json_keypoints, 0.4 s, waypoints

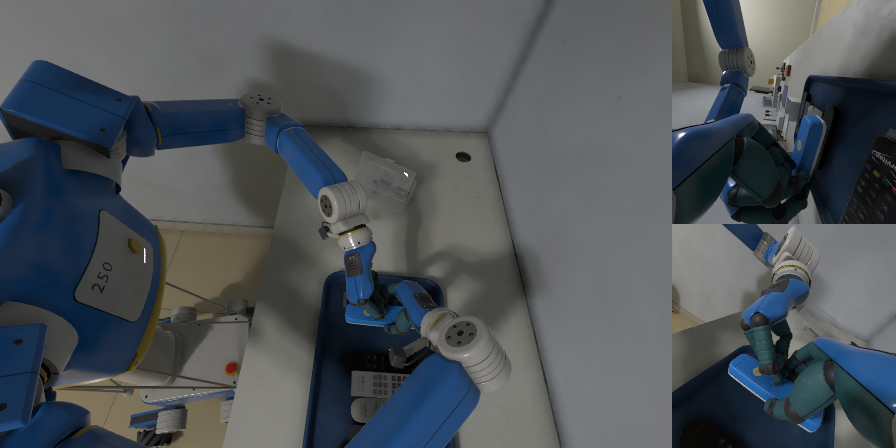R 576 -107 98, -34 5 -94, 14 99 1, 33, tips 16 23 124, 21 72 125, 4 71 125. L 566 -100 112, 52 -40 -76, 36 90 -23, 0, tips 21 -44 80, 18 -46 124, 6 -43 74. Base. Camera 465 -282 719, 5 54 -84, 99 -14 -3
{"right": {"points": [616.4, -112.8, 211.1, 572.2, -132.8, 98.1, 579.4, -80.3, 98.5], "thumb": [15.8, 23.2, 124.4], "index": [20.7, 71.8, 125.3], "middle": [3.7, 70.6, 125.3]}, "left": {"points": [504.1, -52.3, 203.0, 570.0, -90.9, 110.0, 562.8, -109.0, 114.5], "thumb": [21.1, -44.0, 80.4], "index": [17.6, -46.2, 123.9], "middle": [6.1, -43.3, 74.3]}, "base": [0.0, 0.0, 0.000]}

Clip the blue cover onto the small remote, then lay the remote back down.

{"right": {"points": [616.6, -113.1, 211.6, 573.4, -126.3, 98.7, 578.7, -87.6, 98.9], "thumb": [18.0, 47.1, 117.5], "index": [20.6, 57.2, 121.8], "middle": [3.9, 61.1, 122.3]}, "left": {"points": [494.7, -48.9, 217.8, 560.6, -87.5, 124.7, 553.4, -105.6, 129.3], "thumb": [21.1, -44.2, 80.4], "index": [17.0, -48.6, 124.6], "middle": [6.2, -43.6, 74.7]}, "base": [-0.4, -0.4, 0.001]}
